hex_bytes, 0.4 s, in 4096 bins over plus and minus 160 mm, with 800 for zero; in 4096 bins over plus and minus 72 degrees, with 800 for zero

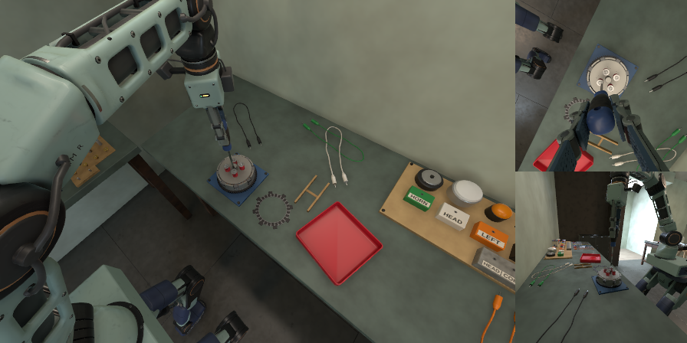R -125 425 388, -1 100 0, -7 0 100, 31. Base. Camera 689, -7 84 53, 100 9 0

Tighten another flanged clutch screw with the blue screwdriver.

7F87DC80C80A8066CCD5E800800800
